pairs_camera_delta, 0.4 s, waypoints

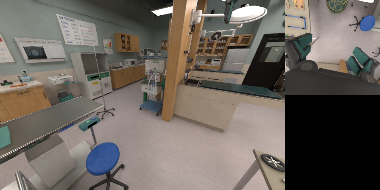R 326 -226 279, 0 91 41, -73 -28 62, 112. Base. Head 43 24. Camera 1542, 0 -91 -41

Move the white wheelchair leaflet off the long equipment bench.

position x=+0 y=+0 z=-1 rotation rx=+0.1 ry=+0.0 rz=+0.0 grip=+1 | base forward=-1 left=+0 turn_left=-9.8
